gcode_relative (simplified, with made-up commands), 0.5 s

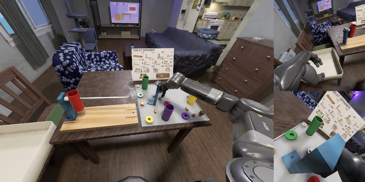R 554 -420 70, -1 0 -100, 97 -23 -1, 38, tips 15 20 124, 24 73 126, 6 73 125, -10 40 66, -22 39 60. L 312 524 275, 0 -35 -94, -100 -1 0, 26, tips 15 -26 124, 24 -67 126, 6 -67 126, -10 -41 66, -21 -39 60. Base. Head -21 37. Camera 120 -31 579, 69 -29 -67, -36 -93 4

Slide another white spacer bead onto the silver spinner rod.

T1 G91 G1 X1.4 Y0.1 Z-43.2 A-0.2 B-0.4 C-0.5 S38.6
T2 G91 G1 X0.0 Y0.0 Z0.0 A0.0 B0.0 C0.0 S26.0
